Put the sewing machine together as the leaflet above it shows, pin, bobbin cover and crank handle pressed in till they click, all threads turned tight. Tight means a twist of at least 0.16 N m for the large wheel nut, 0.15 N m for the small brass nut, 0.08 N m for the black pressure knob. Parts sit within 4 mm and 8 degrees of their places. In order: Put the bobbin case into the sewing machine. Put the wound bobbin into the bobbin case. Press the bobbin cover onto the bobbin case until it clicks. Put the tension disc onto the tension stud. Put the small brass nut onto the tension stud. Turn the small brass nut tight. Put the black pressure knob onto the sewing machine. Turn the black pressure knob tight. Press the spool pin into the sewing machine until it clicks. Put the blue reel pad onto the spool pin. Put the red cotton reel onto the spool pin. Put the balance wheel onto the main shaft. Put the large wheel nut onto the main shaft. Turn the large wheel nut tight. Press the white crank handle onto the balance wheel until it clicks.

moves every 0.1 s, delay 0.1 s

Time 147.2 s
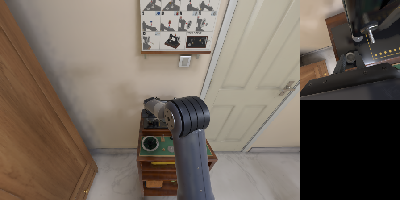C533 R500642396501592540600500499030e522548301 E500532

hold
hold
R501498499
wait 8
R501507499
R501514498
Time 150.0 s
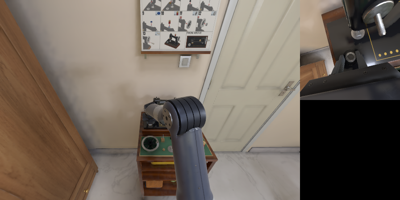C533 R500650396500592540600500500036e521550304 E500532

hold
R500489493
R501478485500500500494
R502475472
R505479463500501500500
R519484461500504500500
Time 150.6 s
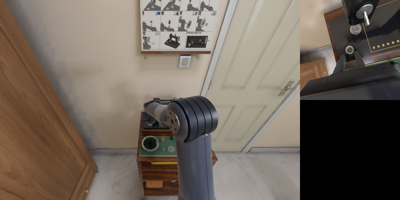C533 R501641385501591541600500499030e524544292 E500532

R535490467500506500500
R547496479500508500500
R554501488500510500500
R557504493500511500500
R557504494501512500500
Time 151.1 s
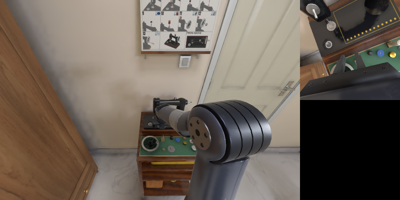C533 R525639374506591541599500484030e532539280 E500532

R557504494501512499500
R556503494501512499500
R557503494500512499500
R558503493500512499500
R557504493501512499500
